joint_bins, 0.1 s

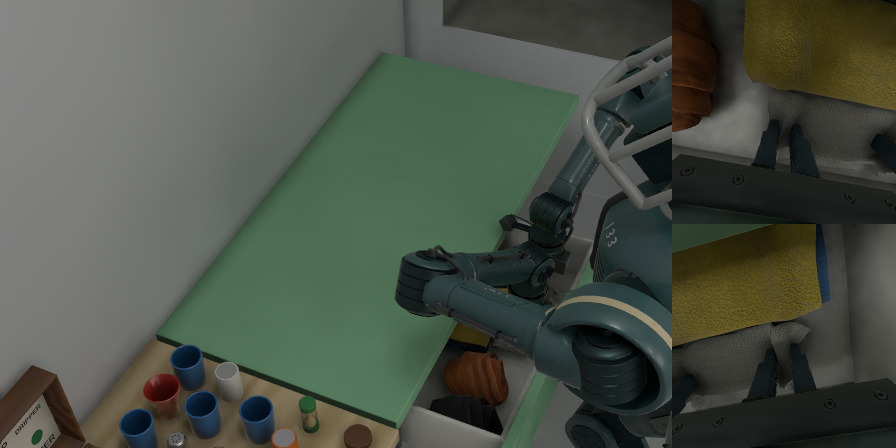R joints 77 49 -122 118 -124 59 -104, 331 -205 667, 6 0 -100, 11 -99 1, 17. L joints 81 -6 -123 95 72 -61 116, 307 -72 670, 7 0 -100, 11 -99 1, 15. Torso joints 316. Base. Camera -207 1096 2174, 45 -58 -68, -83 -55 -8

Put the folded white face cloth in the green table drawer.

128 129 128 128 128 128 127 64 128 129 128 129 128 128 128 58 128 128 128 128
